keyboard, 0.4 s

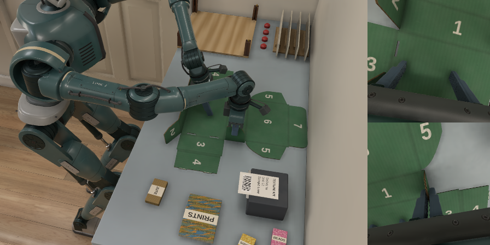R 174 939 857, 0 100 1, -20 1 -98, 5. L 105 978 1032, 34 94 -6, -18 0 -98, 89. Base. Camera 995, 0 72 69, 100 0 0

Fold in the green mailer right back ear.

R> x5
